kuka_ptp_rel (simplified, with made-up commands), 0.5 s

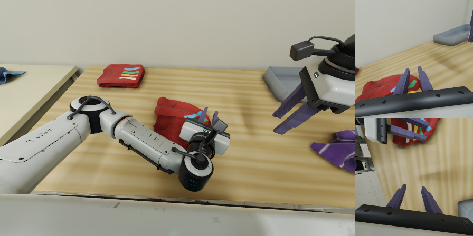R joints 116 67 -99 120 106 -97 -16, 369 -291 141, 0 0 -100, 94 -34 0, 53. L joints 69 4 -102 120 -5 -100 -92, 441 -105 85, 89 -30 -34, -34 -93 -9, 29. Torso joints 274. Base. Head 3 53. Camera 144 4 435, 60 3 -80, 5 -100 0

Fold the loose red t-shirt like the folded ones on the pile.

R: PTP_REL {A1 0.67, A2 -3.19, A3 -0.48, A4 1.67, A5 1.31, A6 1.86, A7 14.19}
R: GRIP(48.3)
L: PTP_REL {A1 1.00, A2 -0.29, A3 11.74, A4 0.30, A5 15.37, A6 -3.62, A7 -4.42}
